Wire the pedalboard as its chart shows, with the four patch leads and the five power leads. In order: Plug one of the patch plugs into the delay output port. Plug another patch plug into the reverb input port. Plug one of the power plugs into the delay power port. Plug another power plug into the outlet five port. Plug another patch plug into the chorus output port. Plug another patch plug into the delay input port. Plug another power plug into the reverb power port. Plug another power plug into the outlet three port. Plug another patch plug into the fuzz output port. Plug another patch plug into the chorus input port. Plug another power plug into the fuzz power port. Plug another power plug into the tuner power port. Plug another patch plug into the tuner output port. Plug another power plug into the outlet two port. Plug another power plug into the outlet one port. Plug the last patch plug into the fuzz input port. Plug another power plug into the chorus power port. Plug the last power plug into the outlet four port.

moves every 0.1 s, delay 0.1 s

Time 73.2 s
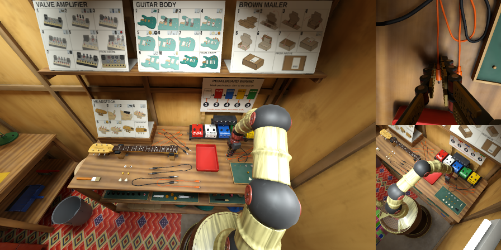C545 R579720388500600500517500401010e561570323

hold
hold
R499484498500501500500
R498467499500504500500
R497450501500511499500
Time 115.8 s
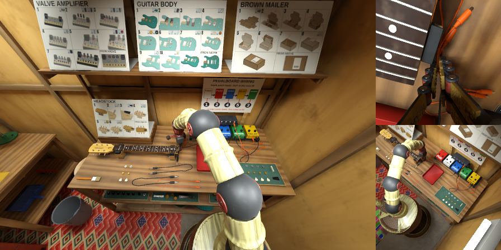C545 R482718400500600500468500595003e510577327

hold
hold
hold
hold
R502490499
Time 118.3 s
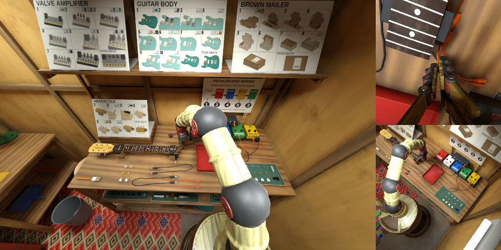C545 R487710398500600500467500594002e515571322

R520497483499494500500
R519498483499494499500
R519499483500494499500
R518498484500495500500
R516498486499497500500
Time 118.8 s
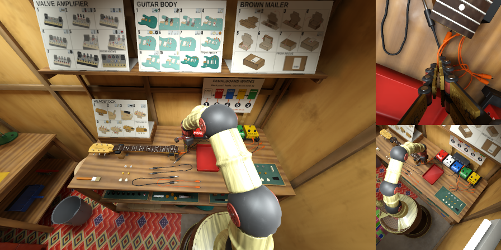C545 R498709389500600501456500590002e519565317

R512498489
R507498494
hold
hold
hold
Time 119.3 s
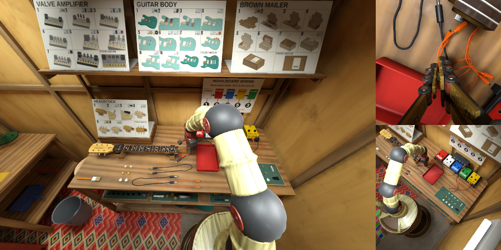C545 R501709386501600499454501589002e522563315

hold
hold
hold
hold
R502488497
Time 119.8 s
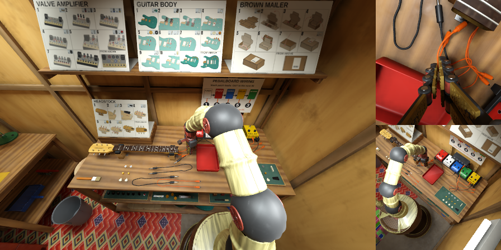C545 R501709386501600500454501589002e522563315

R504478494501497500500
R505474493501487501500
R504477493500475500500
R503480496499466500500
R503483496499460499500
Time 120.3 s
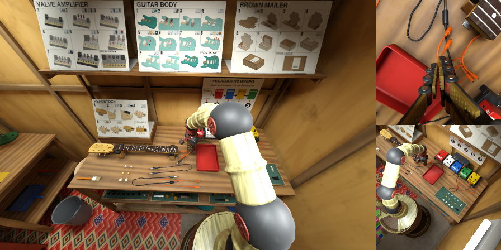C545 R503698383500600501432499574001e524557309

R503485496499458500500
R503485496499458500500
R504483496500461500500
R503484496500467500500
R502489497500481500500
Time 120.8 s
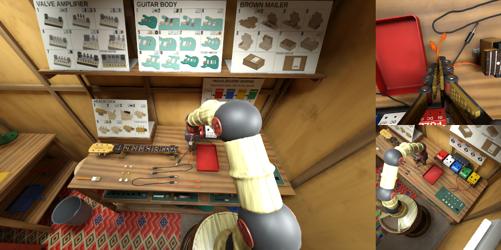C545 R504690382500600500400500507001e526553304

hold
hold
R501499499500500500500
hold
hold
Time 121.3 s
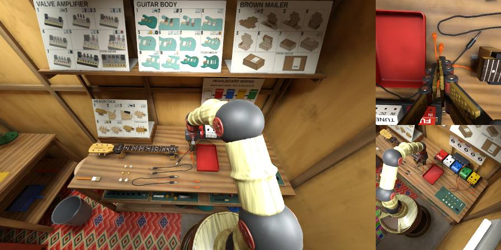C545 R504689381500600500400500496001e526551303

hold
hold
hold
hold
hold
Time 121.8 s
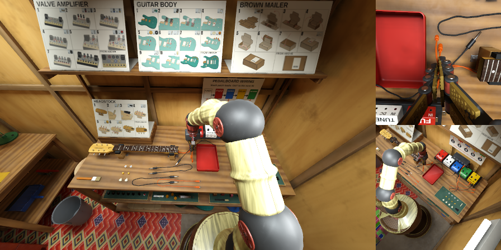C545 R504689381500600500400500496001e526551303

hold
hold
hold
hold
hold
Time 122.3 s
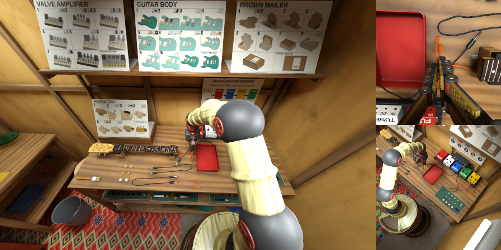C545 R504689381500600500400500496001e526551303

hold
R500507502
R498516506
R497519509
R497516511
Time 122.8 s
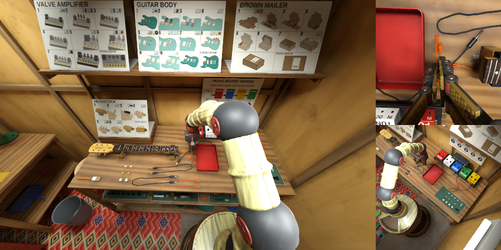C545 R503694383500600500400500496001e525554306

R497514512
R498514513
R498515512
R499516512
R499517510
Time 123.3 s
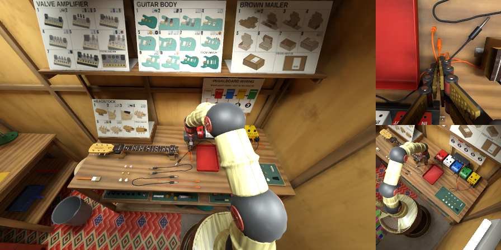C545 R501703390500600500400500496001e523561314

R500518509
R501518507
R501518505
R501515503
R502511502
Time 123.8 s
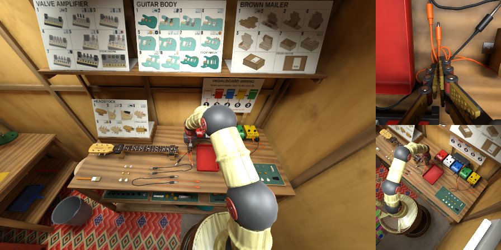C545 R501714395500600500400500496001e521569322

R502505500
hold
hold
hold
hold
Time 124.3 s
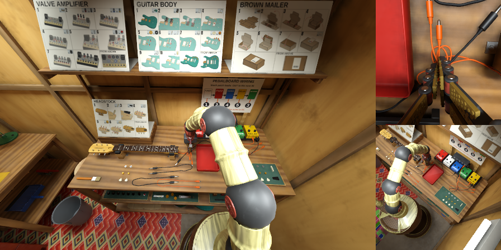C545 R501716395500600500400500496001e521571323

hold
hold
R501499499
hold
hold
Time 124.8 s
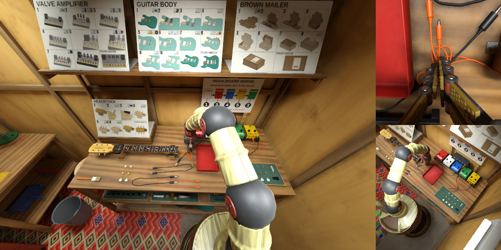C545 R501716395500600500400500496001e521571323

hold
hold
hold
hold
hold
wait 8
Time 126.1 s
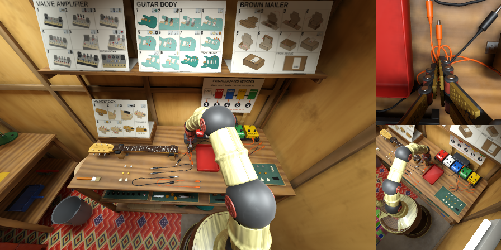C545 R501716395500600500400500496001e521571323

hold
R501499499500500500517
hold
hold
hold
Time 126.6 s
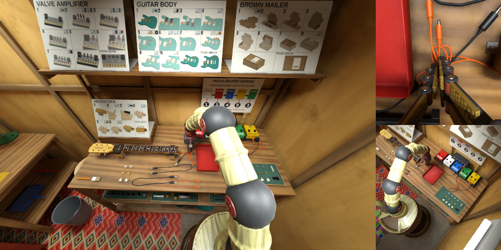C545 R501717395500600500400500496003e521571324

hold
hold
hold
hold
hold
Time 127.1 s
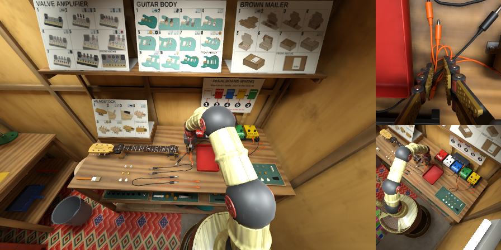C545 R501717395500600500400500496018e521571323

R501483499
R501468499500498500500
R501460499500487500500
R501461498500476500500
R498465498500468500500
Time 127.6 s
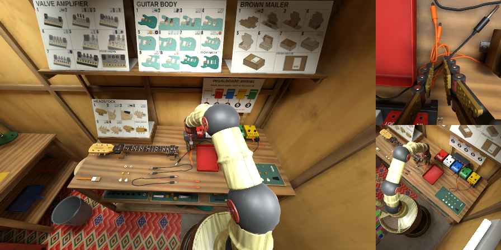C545 R501706395500600501401500488018e522565319

R495472495499463500500
R491479491499462500500
R487482488500462500500
R483486485500462500500
R481490483500464499500
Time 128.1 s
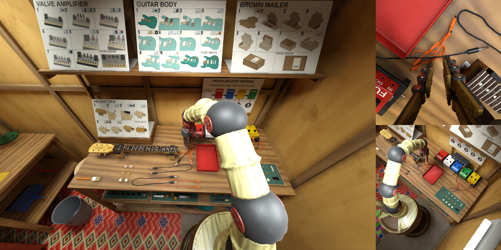C545 R497692392500600501430500428018e522558311

R482494484499471500500
R486496487499480500500
R493497492500490500500
hold
R502498499
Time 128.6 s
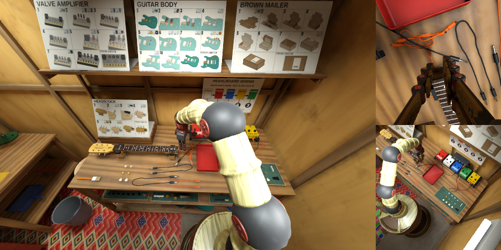C545 R489690385501600500470501405018e519555307

hold
R501500499500498500496
R500508500500485500500
R500516500500471500500
R501518500500464500500
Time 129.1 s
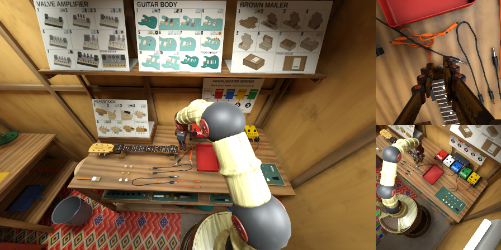C545 R488691385501600500479501402018e518556308

R501515500500463501500
R501513499500463501500
R501513499500463500500
R501514500500463500500
R501517500501464500500
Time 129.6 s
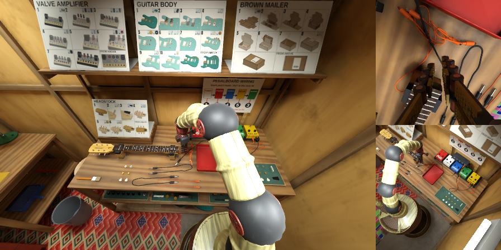C545 R488701385500600500547500412014e517560312

R501524500501472500500
R501529499500483500500
R501526499500492500500
R501520499
R501513500
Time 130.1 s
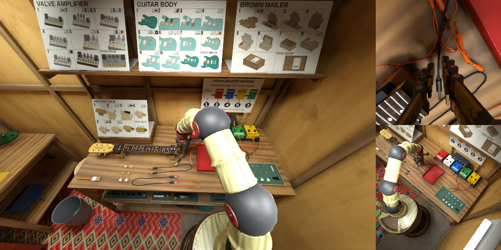C545 R488715386501600499580499440014e514568318

R501508499
R501503499
hold
hold
hold
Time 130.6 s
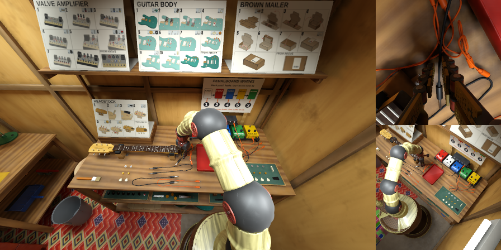C545 R488719386501600500580500440014e514571320

R501498499500500501486
hold
R501498499500500500500
hold
hold
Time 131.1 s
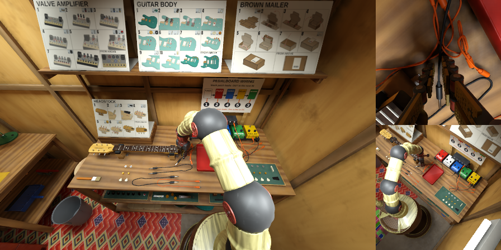C545 R488719386500600500580500440014e514571320

hold
hold
hold
hold
hold
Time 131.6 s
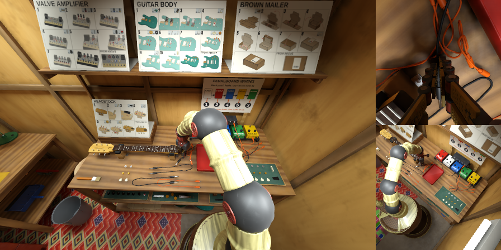C545 R488719386500600500580500440003e514571320

hold
hold
hold
R504493504500493500500
R508488510500484500500
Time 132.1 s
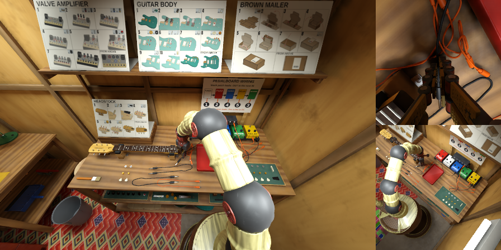C545 R488719386500600500581500441003e514571320

R511487514500476500500
R511492515500471500500
R509498514500475500500
R507503510501484500500
R505502505501492500500
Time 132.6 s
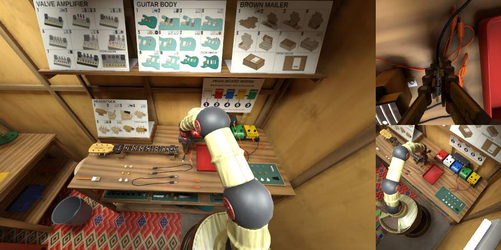C545 R493716394500600500598500481003e516571322

hold
hold
hold
hold
R501499499500500500521
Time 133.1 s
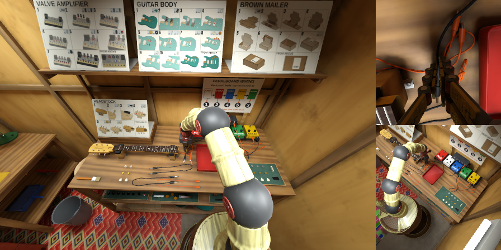C545 R494717394500600500599500485003e517572323

hold
hold
hold
hold
hold
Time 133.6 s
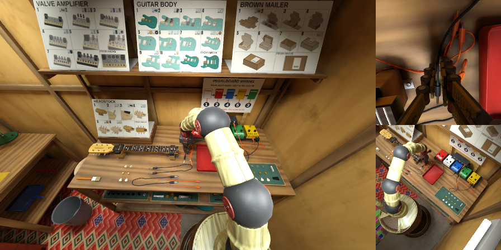C545 R494717394501600500599500485010e517572323

hold
hold
hold
hold
R500490496500503500500
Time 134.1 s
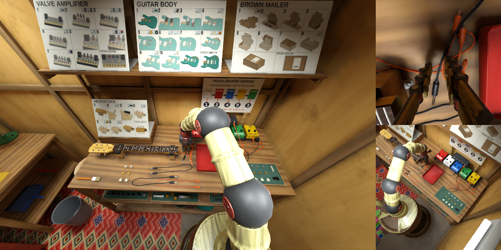C545 R494717394501600500599500485024e517572323

R498483493500506500500
R496483487500509501500
R496490482500510500500
R496495483500507500500
R496497486500504500500
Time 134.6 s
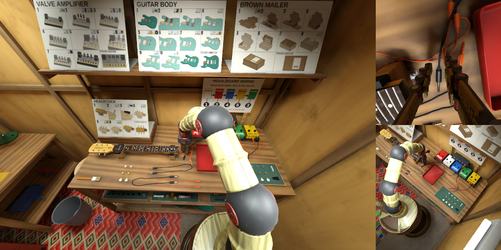C545 R492711389500600501596500472024e517567318

R498498492
hold
hold
hold
R500505494500502500503
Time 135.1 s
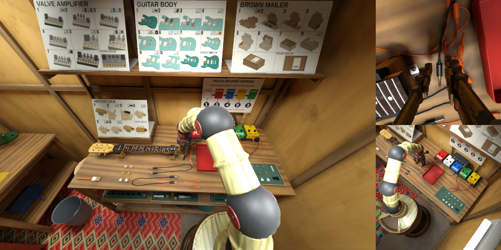C545 R491711386501600501595500470024e516565316

R499513488500503500500
R499515489
R500512495500501501500
R501508498
R501505499
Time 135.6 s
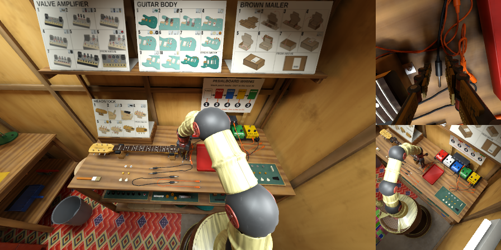C545 R490718382500600500594500467027e515568318

R501502499
hold
hold
R501500500
R503500505
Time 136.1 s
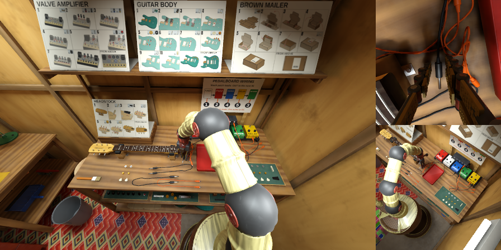C545 R490719383500600501594500467027e515569318

R505500509
R504501508
R502502503
hold
R501502500
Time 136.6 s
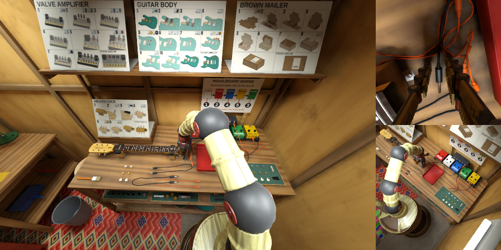C545 R491719386500600500594500466027e515570321

hold
hold
hold
hold
hold
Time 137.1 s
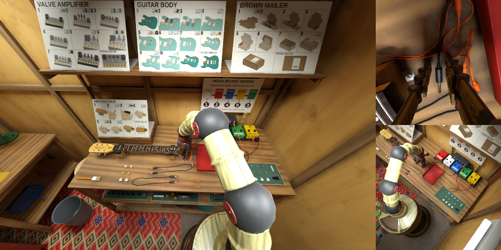C545 R491719386501600500594500466027e515570321

hold
hold
hold
R501500498
R501499497
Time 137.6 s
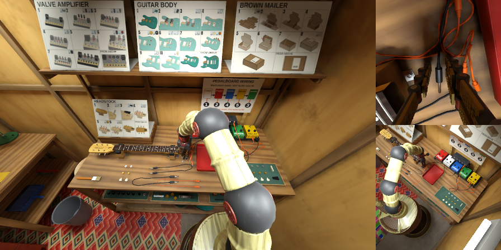C545 R491719386501600500594500466027e515570321

R501501497
R501502497
hold
hold
R501502497499500500473
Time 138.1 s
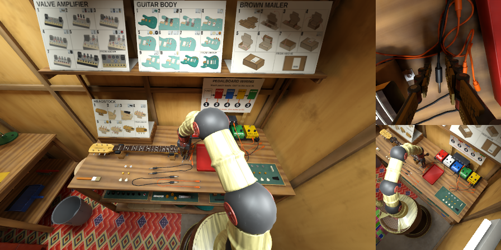C545 R491719385500600501594500466027e515570320

hold
hold
hold
hold
hold
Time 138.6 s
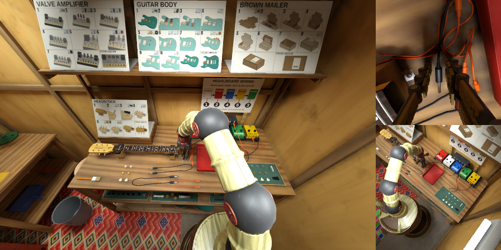C545 R491719385501600501594499467026e514570320

hold
hold
hold
hold
hold
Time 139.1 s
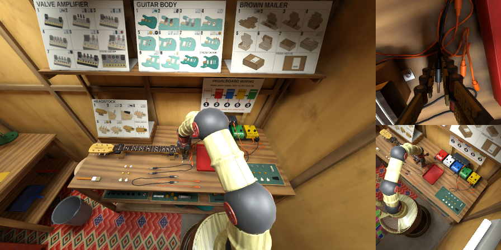C545 R491719385501600500594499466012e514570320

hold
hold
hold
R503485500500499501500
R508470503500498501500
R522460508500496501500
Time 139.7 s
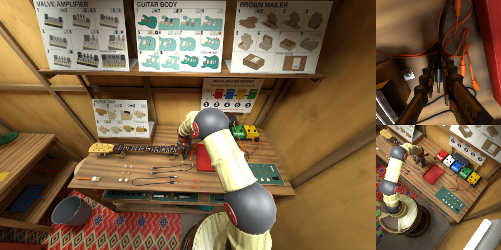C545 R491717385501600500594499467012e515569319

R537461512499494500500
R550470515499492500500
R557483514499492500500
R560491513499492500500
R561493512500494499500
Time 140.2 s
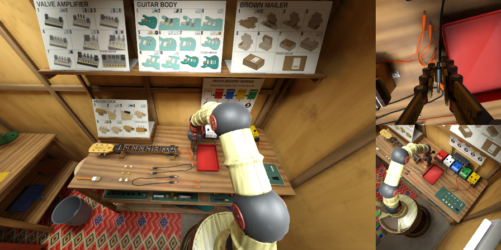C545 R512701391499600499598501478012e528560315

R560495511500504499500
R558496510500517499500
R553496508500529499500
R547496506500537499500
R544496504500540499500
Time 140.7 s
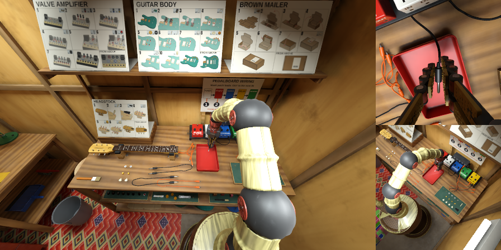C545 R543699397498600499592501460012e542561317

R543495503500541499500
R543494502500541500500
R543493502500540500500
R543492500500540500500
R543492499499540500500
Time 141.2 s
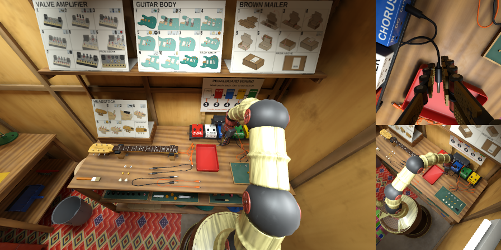C545 R564697399497600500544501410012e554562317

R542491496499540500500
R541490495500541499500
R539488494500541499500
R538488493500540500500
R539490494500540500500
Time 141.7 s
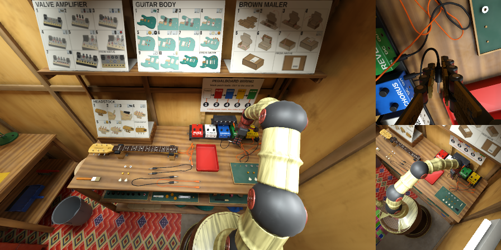C545 R589693397497600501462500408012e564561315

R539493495500540499500
R539498497500540499500
R539503500500540499500
R536512505500540500500
R532518509501537499500
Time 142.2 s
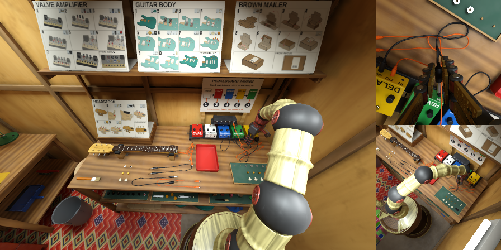C545 R611691396498600503408500460012e573563315

R522521510501525499500
R513518509501513499500
R506513506501506499500
R503508504
R501505501
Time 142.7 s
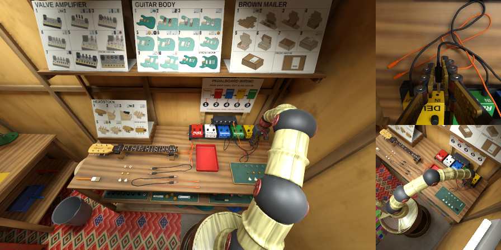C545 R622701400500600504400500500012e580573320

R501502501500500500500
hold
hold
R499499498
hold
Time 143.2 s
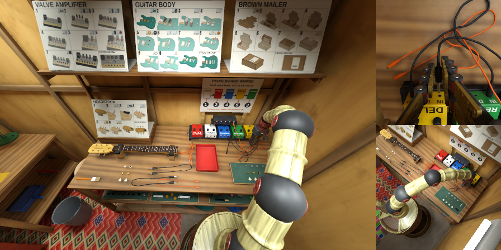C545 R623704402500600504400500501012e581575322

hold
hold
R498498499
R497497499
hold
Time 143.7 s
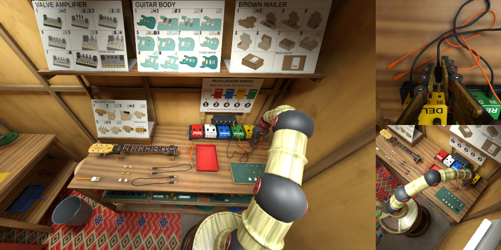C545 R623704401500600504400500501012e581575322

hold
R499498499
hold
hold
hold
R499504503500501500500
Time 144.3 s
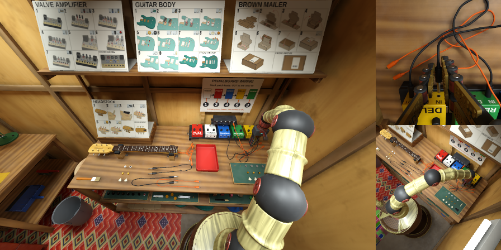C545 R623704402500600504400500501012e581575322

R499508506
R499507508500501500500
R500501508
R500498506
R500498505
